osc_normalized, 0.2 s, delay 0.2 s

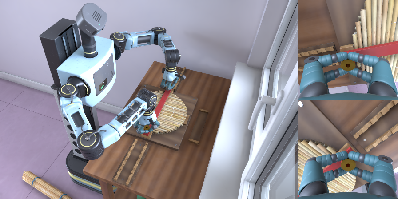R 403 -135 36, 0 0 -100, -67 -74 0, 0, tips 19 -8 108, 19 8 107, -19 8 107, -19 -8 107. L 403 201 37, -1 -1 -100, -22 -98 1, 0, tips 19 6 108, 19 -8 108, -19 -7 108, -19 8 107. Base. Camera 711 -888 1048, -26 66 -70, 93 37 1

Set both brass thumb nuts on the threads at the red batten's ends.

[0.002, -0.002, -0.015, 0.000, 0.000, 0.000, 1.00, 0.000, 0.000, 0.000, 0.000, 0.000, 0.000, 0.000, 0.000, 0.000, 0.000, 0.000, 0.000, -0.002, -0.002, -0.014, 0.007, -0.008, 0.001, 0.99, 0.000, 0.000, 0.000, 0.000, 0.000, 0.000, 0.000, 0.000, 0.000, 0.000, 0.000, 0.000, 0.000, 0.000, 0.000]
